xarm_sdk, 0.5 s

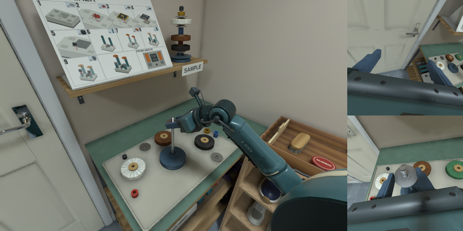R 540 -257 216, 77 35 -53, 41 -91 0, 51. L 355 430 428, 86 -16 -48, -16 -99 5, 110. Base. Head -27 32. Camera 110 -40 551, 76 -38 -53, -45 -89 0
right.set_servo_cartesian([540.0, -256.6, 216.2, 180.0, -57.8, 24.5])
right.set_gripper_position(394)
left.set_servo_cartesian([354.9, 430.3, 427.5, 173.5, -61.4, -3.2])
left.set_gripper_position(850)
base.move(0.0, 0.0, 0.0)
head.move(-26.6, 32.3)

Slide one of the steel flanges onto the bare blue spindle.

right.set_servo_cartesian([541.9, -256.6, 164.7, 180.3, -52.3, 24.3])
right.set_gripper_position(317)
left.set_servo_cartesian([354.6, 429.6, 428.0, 173.5, -61.4, -3.3])
base.move(0.1, -0.1, 0.0)
